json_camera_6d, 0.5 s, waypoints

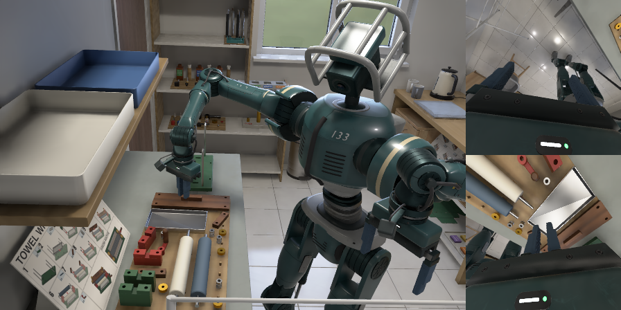R -163 127 1295, -4 89 46, -80 -30 52, 14. L 300 210 738, -4 88 47, -53 -42 74, 110. Base. Camera 887, 4 -88 -47
{"right": {"position": [-0.163, 0.127, 1.295], "rotation": [-0.597, 0.351, -0.721, -0.801, -0.305, 0.515], "gripper": 0.014}, "left": {"position": [0.300, 0.210, 0.738], "rotation": [-0.849, 0.213, -0.484, -0.527, -0.416, 0.741], "gripper": 0.110}, "base": [0.000, 0.000, 0.000]}

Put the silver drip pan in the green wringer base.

{"right": {"position": [-0.205, 0.151, 1.385], "rotation": [-0.967, 0.085, -0.240, -0.252, -0.458, 0.852], "gripper": 0.014}, "left": {"position": [0.300, 0.211, 0.738], "rotation": [-0.849, 0.213, -0.484, -0.527, -0.416, 0.741], "gripper": 0.110}, "base": [0.000, 0.000, 0.000]}
